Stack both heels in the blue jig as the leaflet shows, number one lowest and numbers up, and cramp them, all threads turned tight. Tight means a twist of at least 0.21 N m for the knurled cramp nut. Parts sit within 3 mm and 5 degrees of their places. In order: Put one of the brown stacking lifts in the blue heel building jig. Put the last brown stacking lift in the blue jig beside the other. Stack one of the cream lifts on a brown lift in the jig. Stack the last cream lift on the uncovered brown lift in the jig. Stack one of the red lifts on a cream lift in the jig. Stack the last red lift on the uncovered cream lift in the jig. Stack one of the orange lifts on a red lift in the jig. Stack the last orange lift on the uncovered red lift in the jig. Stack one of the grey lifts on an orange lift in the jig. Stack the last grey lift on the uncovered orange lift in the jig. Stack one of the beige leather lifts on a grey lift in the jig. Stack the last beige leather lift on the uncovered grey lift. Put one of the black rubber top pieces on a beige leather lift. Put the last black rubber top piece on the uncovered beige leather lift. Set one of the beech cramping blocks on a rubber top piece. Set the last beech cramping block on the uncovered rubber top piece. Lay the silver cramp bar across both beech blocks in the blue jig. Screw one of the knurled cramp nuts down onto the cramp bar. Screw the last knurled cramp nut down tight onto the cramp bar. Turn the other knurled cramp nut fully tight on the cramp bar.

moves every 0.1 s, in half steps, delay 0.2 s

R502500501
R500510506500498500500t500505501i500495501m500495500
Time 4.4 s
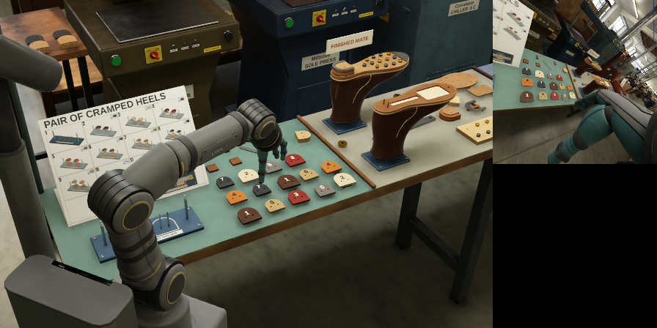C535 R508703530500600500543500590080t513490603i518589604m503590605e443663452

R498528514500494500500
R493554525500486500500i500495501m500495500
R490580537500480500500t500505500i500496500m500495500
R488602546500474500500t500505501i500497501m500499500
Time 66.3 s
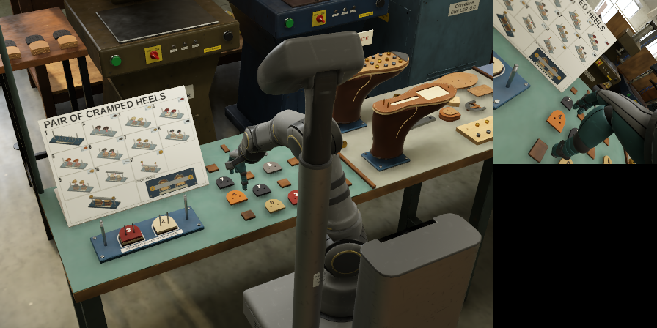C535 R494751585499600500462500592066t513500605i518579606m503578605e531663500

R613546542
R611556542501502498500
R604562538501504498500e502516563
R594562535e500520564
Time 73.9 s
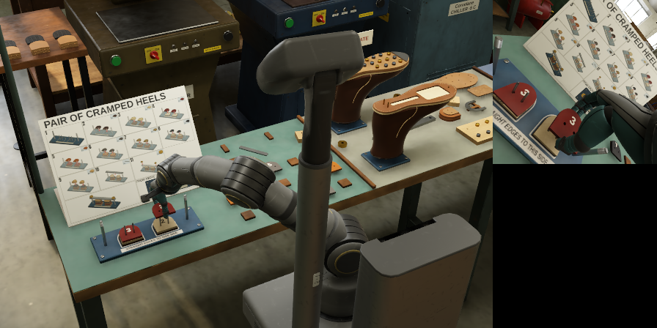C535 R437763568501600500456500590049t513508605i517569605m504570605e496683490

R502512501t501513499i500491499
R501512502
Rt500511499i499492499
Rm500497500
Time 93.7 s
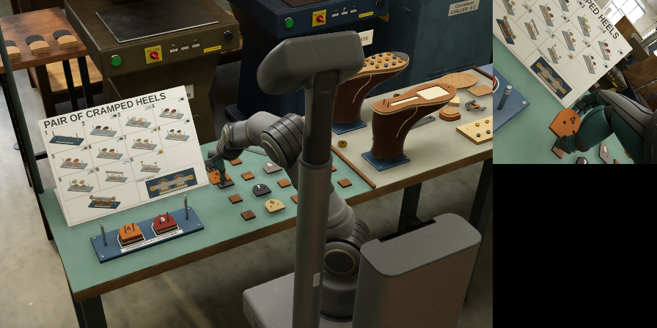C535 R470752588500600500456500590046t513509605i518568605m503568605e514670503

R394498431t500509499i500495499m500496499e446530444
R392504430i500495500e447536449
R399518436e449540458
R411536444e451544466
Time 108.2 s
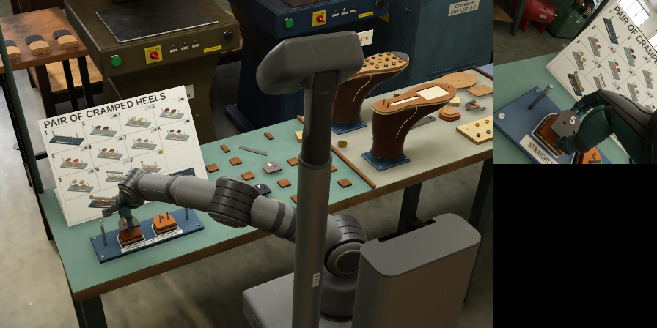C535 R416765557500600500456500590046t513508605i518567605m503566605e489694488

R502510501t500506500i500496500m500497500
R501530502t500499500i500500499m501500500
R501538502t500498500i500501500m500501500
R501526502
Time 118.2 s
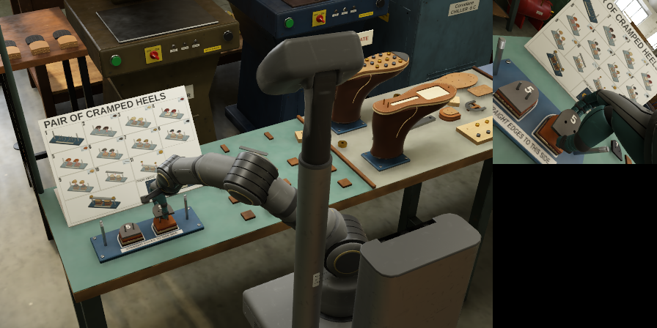C535 R437763567500600500456500590045t513510605i517568605m504568606e498681491

hold
R501502502
R501506502
R501510502
R502514501
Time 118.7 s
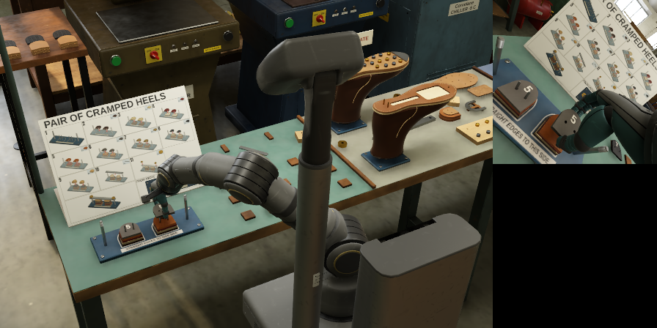C535 R438763567500600500456500590045t513510605i517568605m504568606e497682492

hold
hold
hold
R501500502
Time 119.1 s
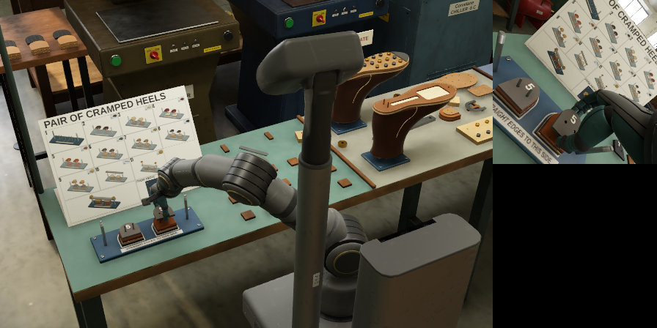C535 R438765567500600500456500590045t513510605i517568605m504568606e497682492

hold
R499504502t500508499i500496500m500496499
R502520501t500503500i500499500m500499500
R502536501t500499500i500501500m500501500
R501534502t500499500i500501500m500501500
R501518502m500501500
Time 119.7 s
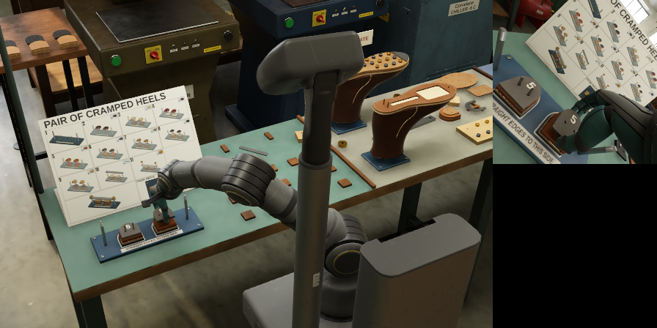C535 R438768567500600500456500590047t513509605i518569605m504569606e496683492

hold
hold
hold
hold
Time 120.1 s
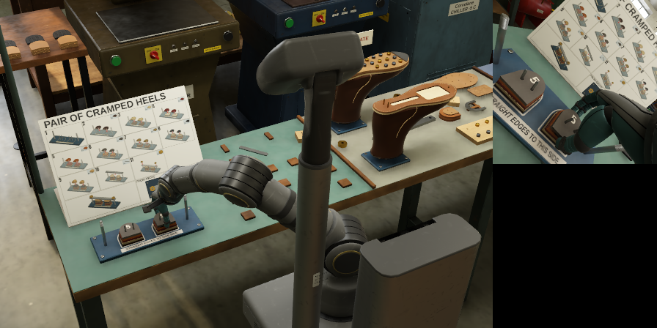C535 R437771567500600500456500590049t513508604i518570605m504570606e495684493

Rt500494500i500507500m500506500
R502494501t500493500i500508500
R502478501t500494500i500506500
R504460501500498500500t500498500i500501500
R520444503500492500500i500499500
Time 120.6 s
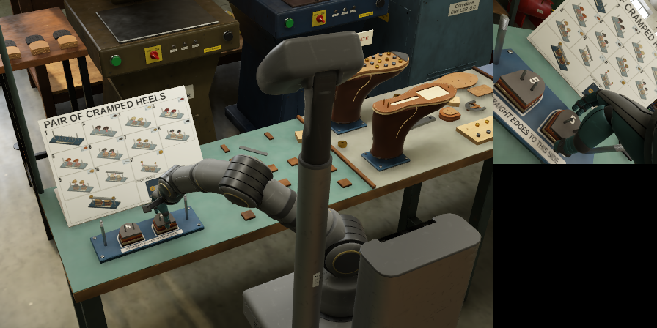C535 R438770567500600500456500590061t513503605i518577605m503575606e495684493

R541438509500488500500t500501500
R577458522500486500500
R603486533500488500500
R617510543500490500500
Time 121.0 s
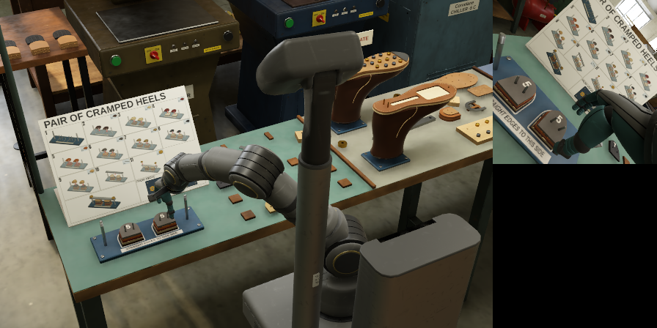C535 R444760569500600500451500587061t513503605i518576605m503576606e503676494

R620518546500494500500
R622522549498496499500
R622524547
R623522545
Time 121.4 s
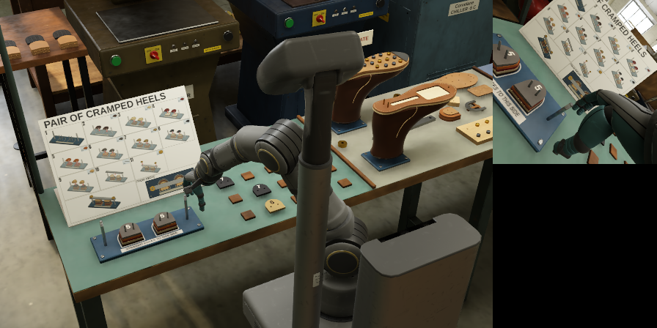C535 R465763576500600500447500585060t513503605i518576605m503576606e517669504

R626518541500502500500
R627514536500506500500
R626512531500510500500
R621512528500512500500
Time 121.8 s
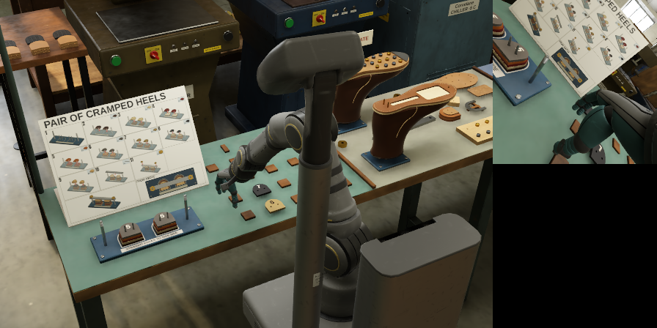C535 R487767583500600500447500585060t513503605i518576605m503576606e532666513

R616510522500514500500
R597512517500512500500
R574512511500510500500
R545514508
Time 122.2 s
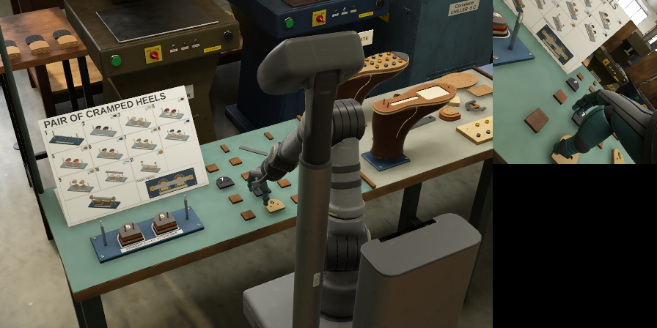C535 R507769587500600500454500589060t513503605i518576605m503576606e545666516

R524512504
R510508503
hold
hold
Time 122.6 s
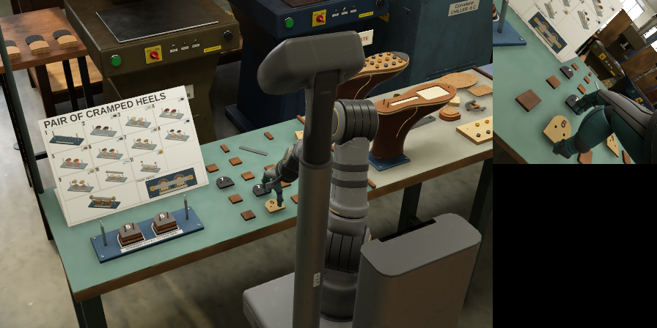C535 R513771588500600500456500590060t513503605i518576605m503576606e549666518

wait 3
R500500500
hold
hold
R500516500498502499500t500501500
R500532500t500508500i500495500m500497499
R500538500t500502500i500498500m500498500
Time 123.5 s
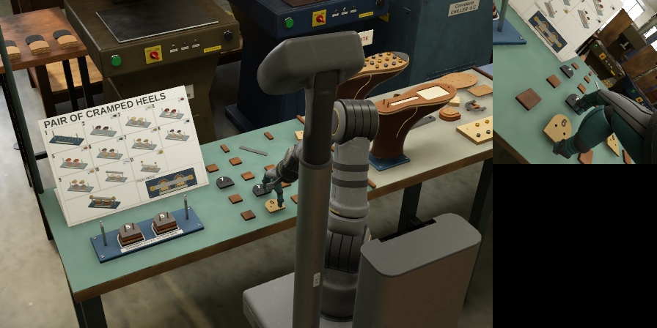C535 R513772588500600500456500590060t513503605i518576605m503576606e549667519

R500534500t500508500i500495500m500497500
R500520500t500498500i500501500m500499500
Ri500501500
Rm500501500
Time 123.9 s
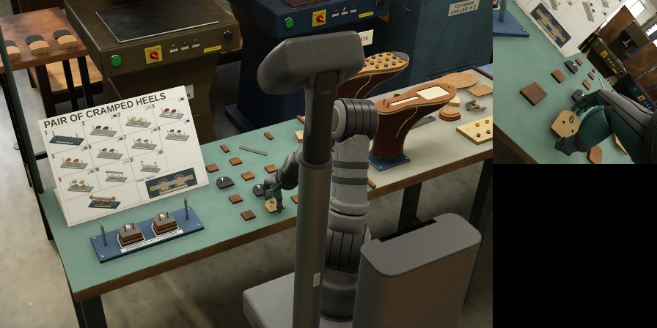C535 R513778588500600499457501590051t513509605i518572605m504573605e550669524

Rm500501500
hold
Rt500502500i500498500m500497500
R502502501t500504500i500496500m500495500
Ri500496500m500495500
Rt500504500i500495500m500495500
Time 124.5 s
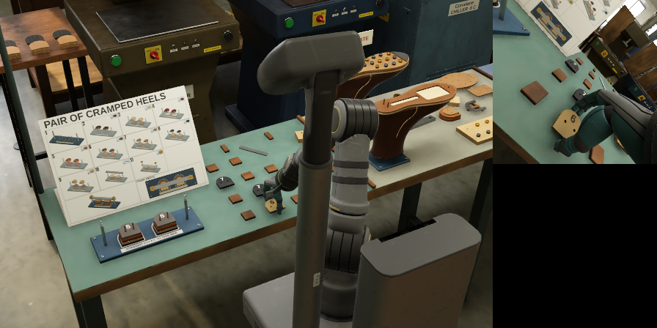C535 R513778588500600500457500590052t513507605i518572605m504571605e551669524

R499500502t500504500i500496500
R498492501t500507500i500496500
R496484501t501517498i500490499m500495499
R483468502500498500500t502527494i500484497m500492498
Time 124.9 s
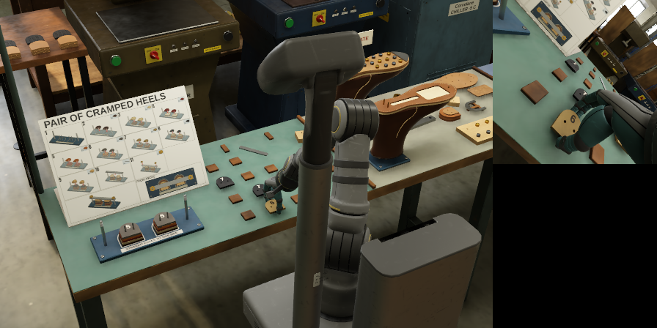C535 R513778588500600499457501590045t513510605i518568605m504568605e551669524

R467456502i499483497m500491498
R442448501500496500500t502524495i499483497m500489498
R421446502t501518497i499487498m500492499
R404442502500496500500t500513498i500490499m501494499
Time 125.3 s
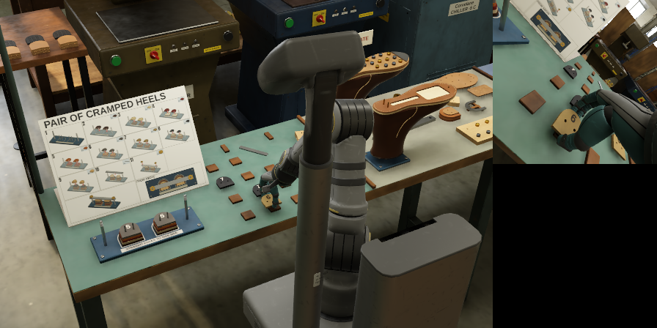C535 R507771588500600499455501590042t513512605i518567605m503567605e544667519

R394438503500496500500t500510498i500493499m501495499e430496461
R388436501502494501500t500507499i500495499m501496499e440500468
R386438499t500505499i499496499m500497499e447504474
R382446492502496501500t500507500i499496500e446508476
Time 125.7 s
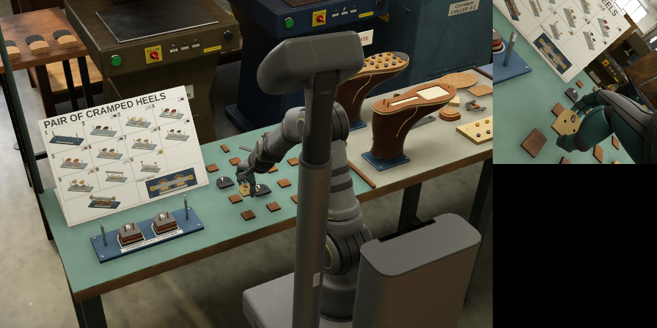C535 R490761589500600499453501588043t513511604i518567605m504567605e531665512

R381456481500496500500t500510499i499495500m500496499
R381470466t501514498i500492499m500495499
R384484455500498500500t501516498i500491499
R387496443t501514498
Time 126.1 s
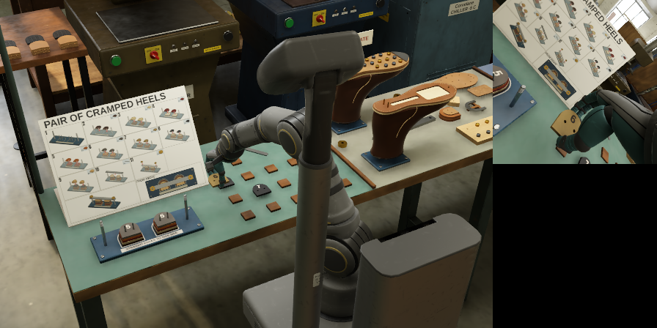C535 R468752586500600499451501587043t513511604i518567605m503567605e522667508

R391506436i499492499
R392512432t500512498
R394516431t500512499i499493499
R394518431501502502500t500511499
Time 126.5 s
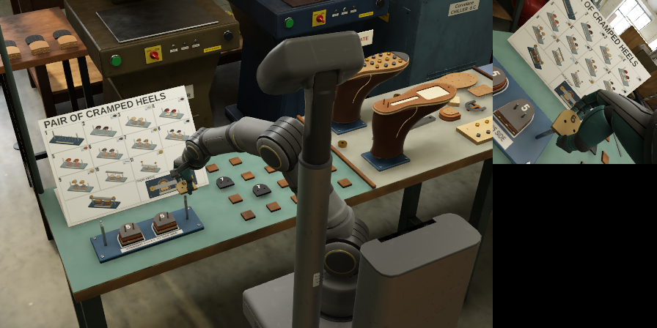C535 R448753575500600500451501587043t513511604i518567605m503567605e512671502

R394520433
R397522438502504501500
R401524445500506500500i500494500
R418528458500506500500
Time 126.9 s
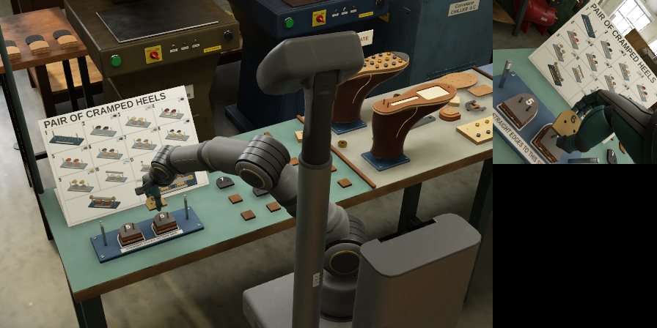C535 R429756563500600500452500588043t513510604i517567605m503566605e501679496

R441530474499506502500
R466526487499504502500
R485518496
R496510499
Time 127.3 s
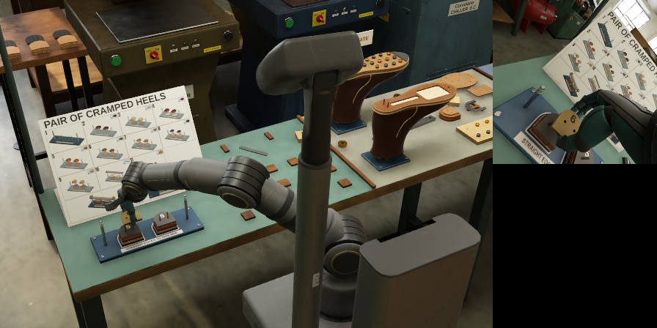C535 R417761557500600500456500590043t513511604i518567606m503566605e493687494

hold
hold
Rt500510499m501496499
hold
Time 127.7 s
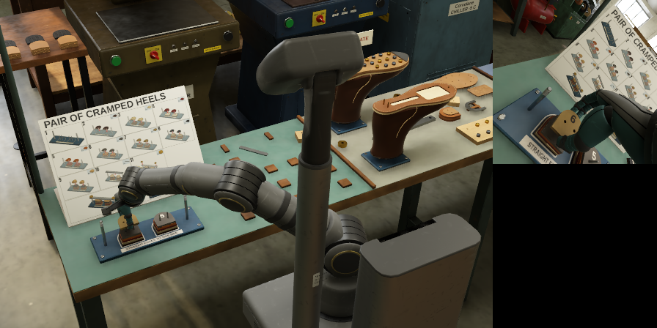C535 R416763556500600500456500590043t513511604i518567606m504567605e492688494

hold
Rt500511499
hold
R503498503
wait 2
R502498501
hold
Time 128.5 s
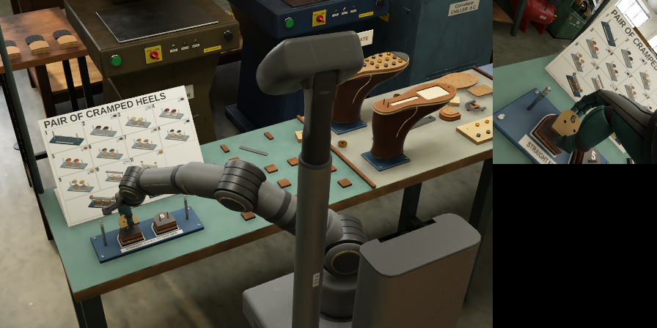C535 R416763556500600500456500590043t512511604i518567606m504567605e492688494

hold
R502502501
R500506500
R500510500
R500512500
R502510501
hold
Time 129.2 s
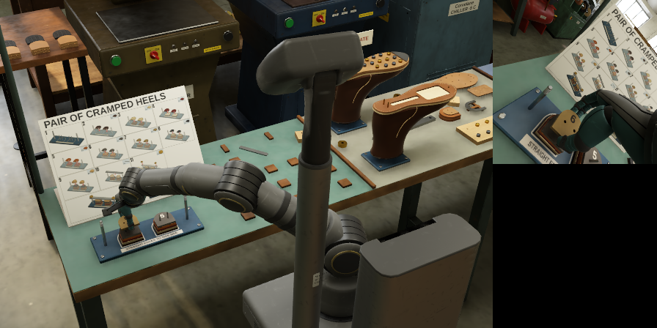C535 R416764556500600500456500590043t512511604i518567606m504567605e492689494

hold
hold
R501514502t501508499i499495499m500497499
R501528502t500503500i500498500m500499500
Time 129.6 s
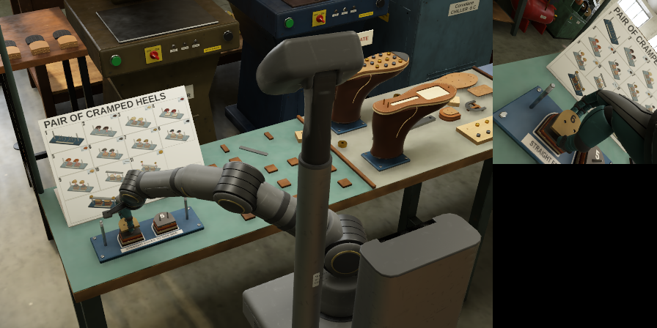C535 R416765556500600500456500590043t512511604i518567606m504567605e491689494

R501526502t500499500i500501500m500501500
Rt500499500i500501500
R502502501i500501500m500501500
hold
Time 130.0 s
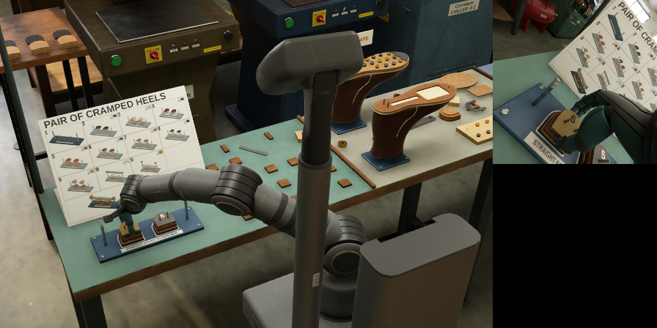C535 R416769556500600500456500590046t512509604i518568606m503568605e490691494

hold
Rt500497500i500503500m500503500
R502494501t500492500i500507500m500507500
R502478501t500493500
R503458503t500496500
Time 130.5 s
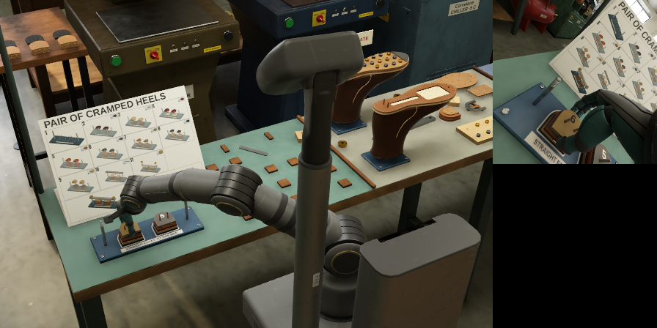C535 R416769556500600500456500590049t512508604i518570606m503570605e490691494

R507430506
R518412511t500501500m500501500
R547418527
R579438544
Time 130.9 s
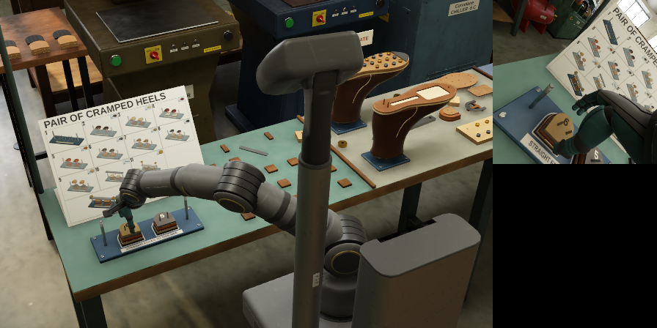C535 R417761557500600500456500590060t512502604i518575606m503575605e494686494

R603464556
R614482563
R616494564
R616498564
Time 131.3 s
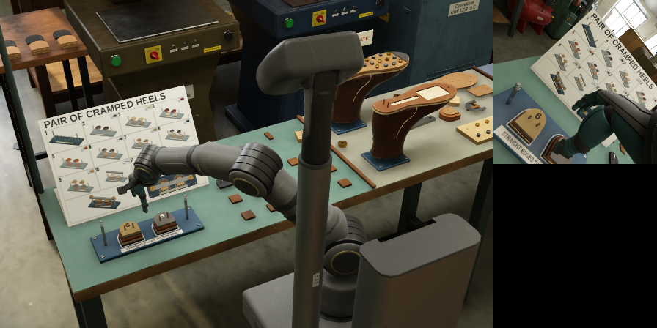C535 R430751564499600500455499590060t512503604i518576606m503576605e504676497

R618500564
R617500566
R617500566
R616500564
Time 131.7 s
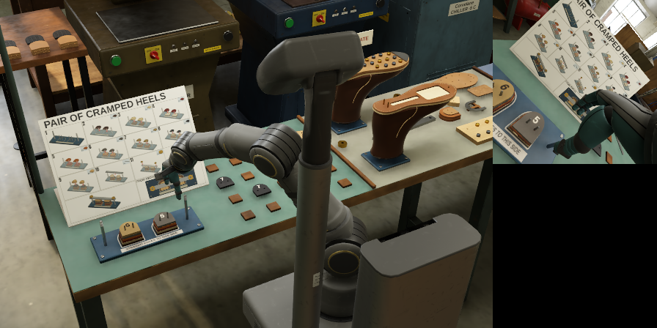C535 R451750576500600500456500590060t512503604i518576606m503576605e515669502

R618500564
R618498564
R618498564
R616500564
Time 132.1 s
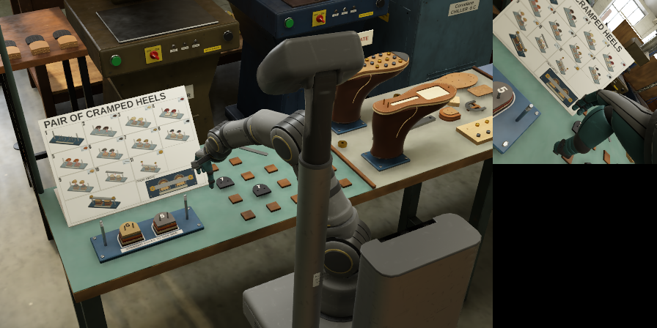C535 R472751587500600500456500590060t512503604i518576606m503576605e525666507

R615500566500498500500
R615500566
R617504566e532508535
R618510564
